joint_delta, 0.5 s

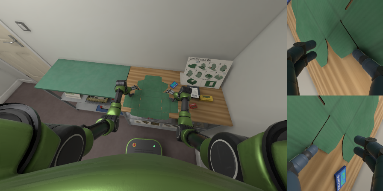R joints 11 12 76 5 -85 -59, 609 -222 844, 49 54 -69, 46 52 72, 67, tips 0 -42 145, 12 43 147, -12 43 147. L joints 0 17 70 5 -83 -56, 632 128 844, 41 -60 -69, -39 57 -72, 67, tips 0 42 146, 12 -43 147, -12 -43 147. Torso joints 713. Base. Camera 100 4 1702, 49 3 -87, 7 -100 0

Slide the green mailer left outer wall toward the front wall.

R519355673499465489507t500493500i500500500m500500500 L505356682500460493507t500507500i500499500m500499500 B500500500
